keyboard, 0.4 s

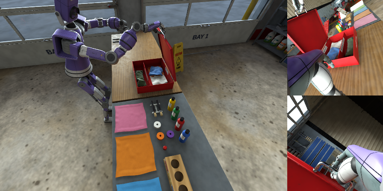R 146 415 1014, 71 69 13, 68 -72 12, 0, tips 16 43 122, 23 53 124, 4 52 124, -12 55 122. L -163 672 1335, 6 99 -8, -65 10 76, 53, tips 15 -1 125, 15 -94 125, 6 -43 75, -10 -40 66. Base. Camera 1734, -1 76 64, 100 2 0

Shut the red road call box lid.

R> a9 f3 l1
